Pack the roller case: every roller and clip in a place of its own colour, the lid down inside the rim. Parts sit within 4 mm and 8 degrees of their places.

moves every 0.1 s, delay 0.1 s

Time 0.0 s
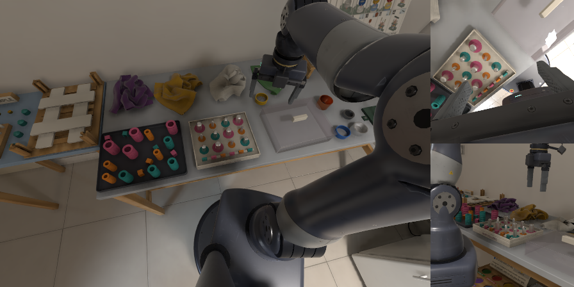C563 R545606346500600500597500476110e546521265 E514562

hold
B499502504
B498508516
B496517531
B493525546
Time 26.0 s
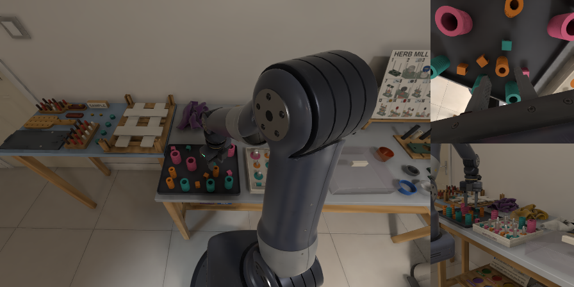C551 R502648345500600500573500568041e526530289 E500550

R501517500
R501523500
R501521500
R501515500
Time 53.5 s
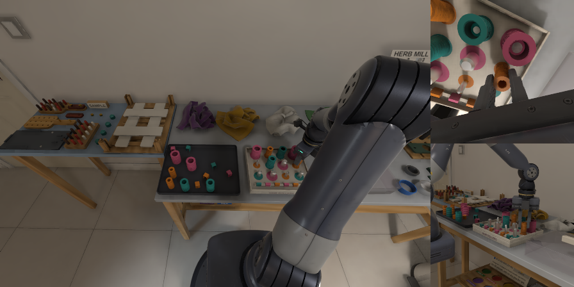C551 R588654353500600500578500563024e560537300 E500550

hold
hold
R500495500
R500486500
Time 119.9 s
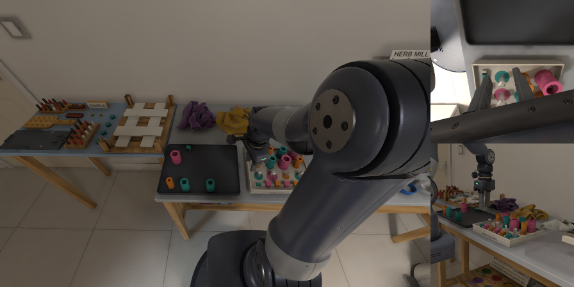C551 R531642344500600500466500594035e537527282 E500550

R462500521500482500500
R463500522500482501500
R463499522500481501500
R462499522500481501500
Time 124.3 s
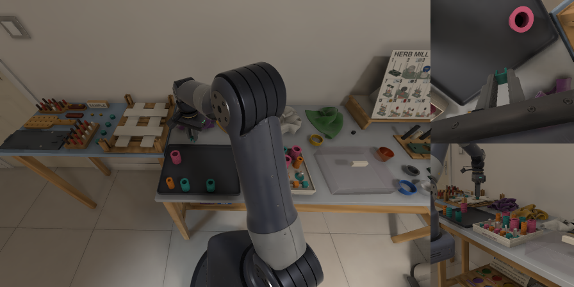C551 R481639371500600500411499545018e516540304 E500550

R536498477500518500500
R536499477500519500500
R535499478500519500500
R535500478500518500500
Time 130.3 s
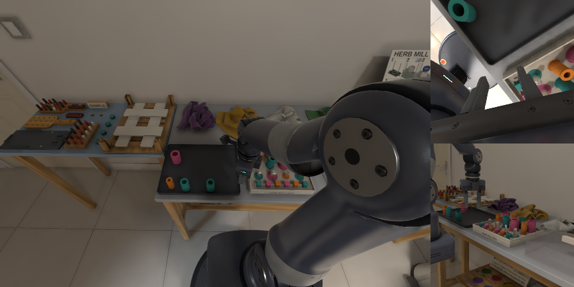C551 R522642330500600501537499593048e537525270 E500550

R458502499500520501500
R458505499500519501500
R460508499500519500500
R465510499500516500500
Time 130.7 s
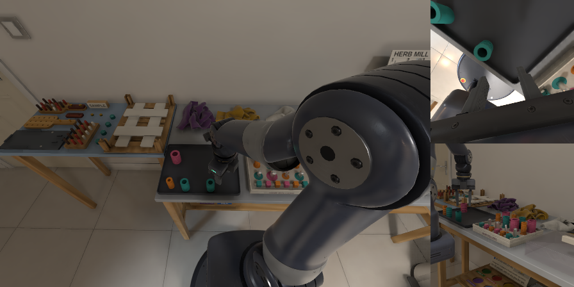C551 R504644330500600501562499578048e531526275 E500550

R476511499500510501500
R486509500500505501500
hold
R499501500
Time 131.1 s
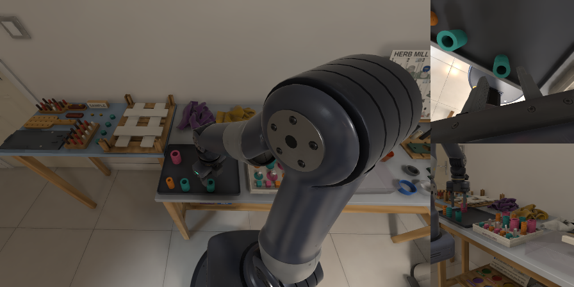C551 R496647329500600501569499572048e527528279 E500550

R501500499
hold
R501502500
R501508500
R501516500
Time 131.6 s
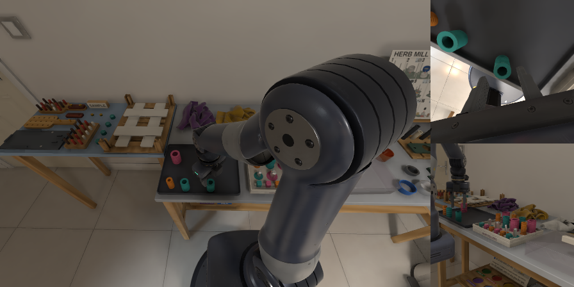C551 R496649329500600501569500572048e527528280 E500550

R501522500
R501522500
R501516499
R501509499500500501478
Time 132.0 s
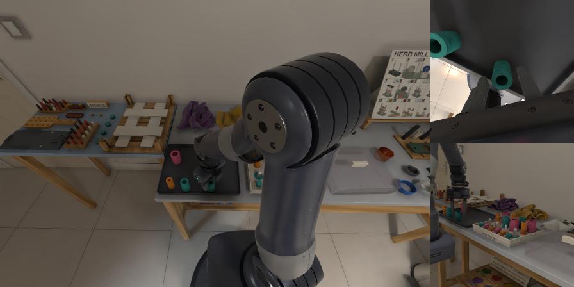C551 R497658329500600501569500572048e523530287 E500550

R501504500
R501502500
hold
hold
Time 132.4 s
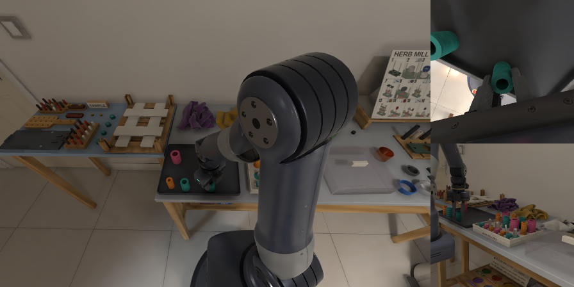C551 R497659329499600501569500572031e522531288 E500550

hold
R500500500500500500494
hold
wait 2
R501491499
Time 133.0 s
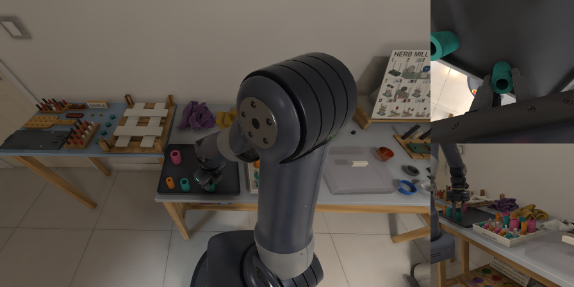C551 R496659329499600501569500572031e522531288 E500550

R501480499
R501465500
R504455501
R517456502500501500500
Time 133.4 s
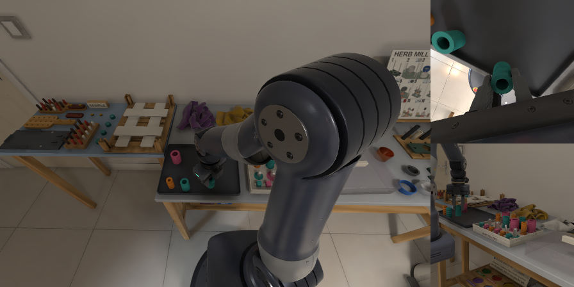C551 R497646329499600501569500572031e529527278 E500550

R532465503
R544479505
R552491506500501499500
R554498506500502499500
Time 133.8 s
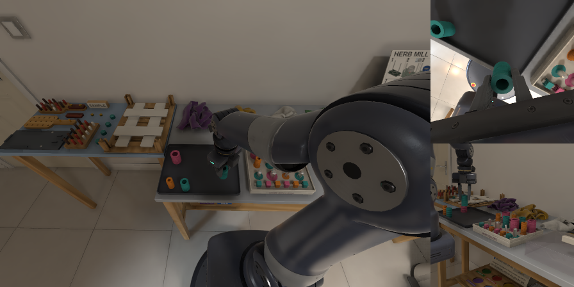C551 R514635332499600501570500571031e537525268 E500550

R555500506500502499500
R555501506
R555501506500501499500
R555501507
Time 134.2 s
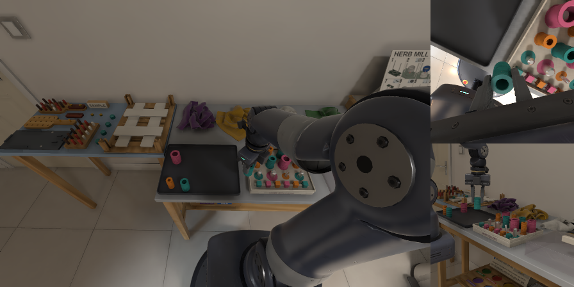C551 R537635334499600501572500570031e539525267 E500550

R556501507500501499500
R555501507500502499500
R555501506
R556502506500501499500
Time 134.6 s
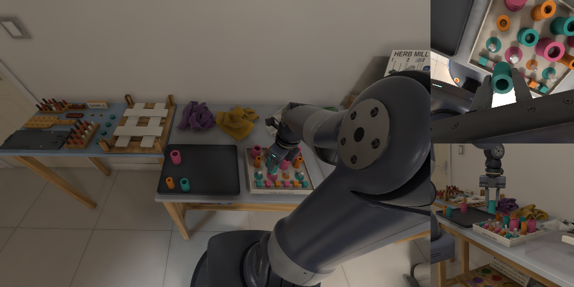C551 R561635337499600501573500568031e543525272 E500550

R555503507500501499500
R552505507
R548506506500501499500
R534506504
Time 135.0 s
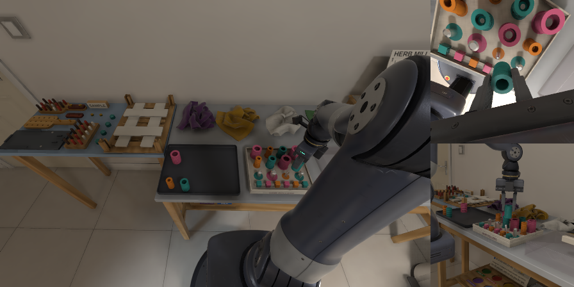C551 R582637340499600501574500567031e550527280 E500550

R521506502
R510504501
hold
hold
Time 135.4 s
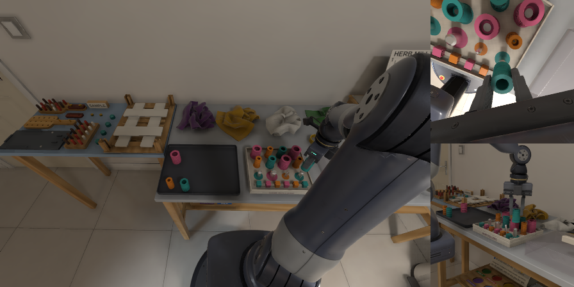C551 R588639340500600501574499567031e553529282 E500550

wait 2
R500508500
R500517500
R500521500
R500520500
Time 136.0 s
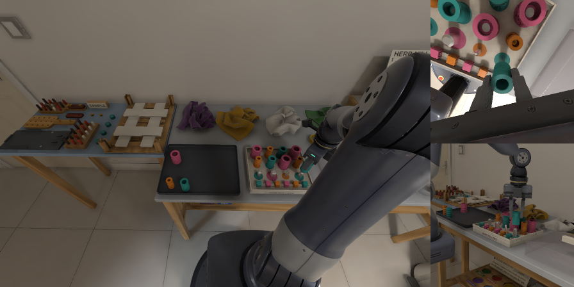C551 R588643340500600501574500567031e555530286 E500550

R500520500
R500519499
R500516499500501501500
R500513500
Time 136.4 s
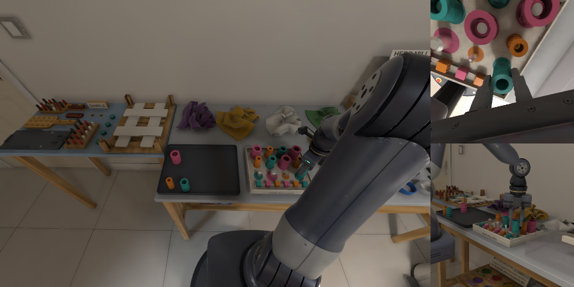C551 R588652340500600501575500567031e558532291 E500550

R500507500500500500500
hold
R500500499
hold
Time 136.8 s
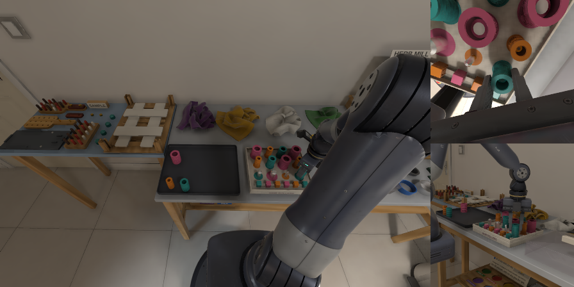C551 R588655340499600501575500566031e559533292 E500550

R500500499500500500510
R500500499499500500509
hold
R500500500500500500500
R500498500
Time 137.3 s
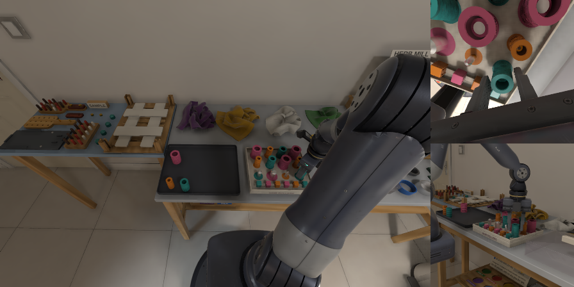C551 R588655340499600500575500566040e559533292 E500550

R500491500
R499483500
R493476500
R484473499
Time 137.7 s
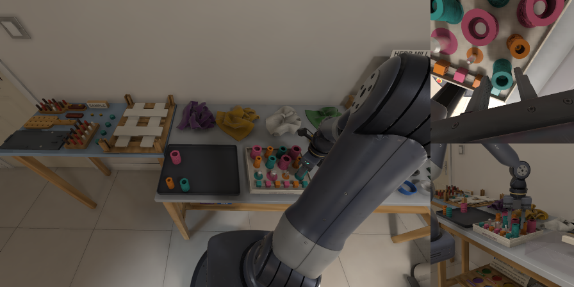C551 R588650340500600500575500566040e556531288 E500550

R469479497
R455487496
R448495496
R445498496
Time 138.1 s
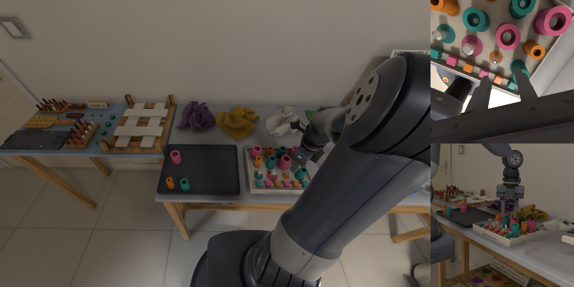C551 R573642339500600500575500566040e547527280 E500550

R447500496
R448500496
R448500496
R446500496
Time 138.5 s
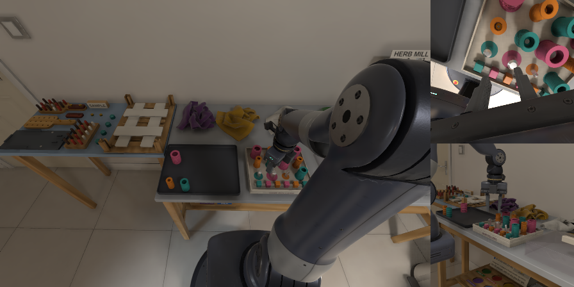C551 R550642338500600500575500566040e541526275 E500550

R445500497
R446500497
R447500496
R446500496
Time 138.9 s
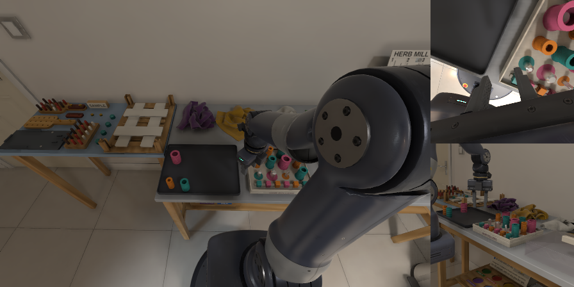C551 R527642336500600500575500566040e536526275 E500550

R446500497
R447500497
R447500497
R446500497500500500500
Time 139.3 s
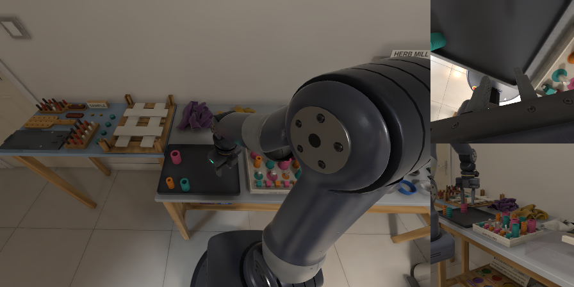C551 R503642335500600500575500566040e530527278 E500550

R447501497
R447501497
R446502497
R447504497
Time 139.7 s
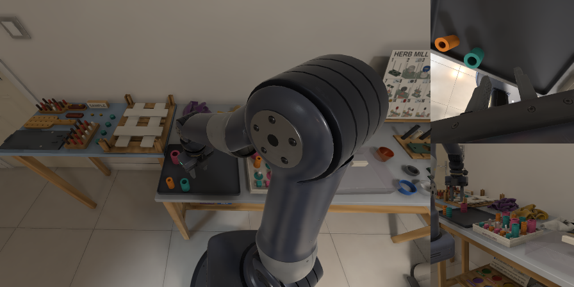C551 R480642333501600500575499566040e520530283 E500550

R450507497
R456510497
R469511498
R483509499
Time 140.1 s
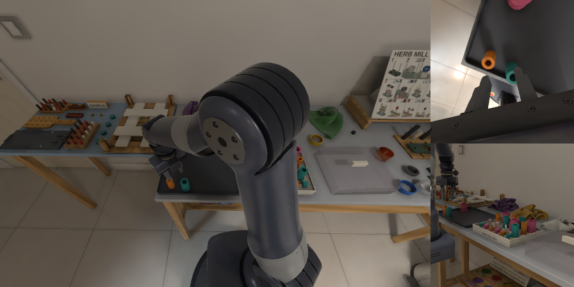C551 R460645332501600500575499566040e508535287 E500550

R493504499
hold
R501500500
hold
